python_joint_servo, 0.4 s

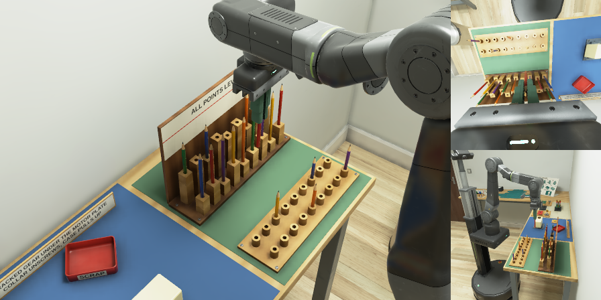R joints -1 22 77 0 81 -12, 524 -54 261, 0 1 -100, -23 97 1, 6. Torso joints 456. Base. Camera -34 456 890, 57 -44 -69, -61 -79 -1
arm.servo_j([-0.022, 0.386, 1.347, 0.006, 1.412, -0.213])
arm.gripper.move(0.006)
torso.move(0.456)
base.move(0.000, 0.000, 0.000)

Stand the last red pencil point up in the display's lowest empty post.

arm.servo_j([0.014, 0.589, 0.969, 0.005, 1.584, -0.249])
arm.gripper.move(0.000)
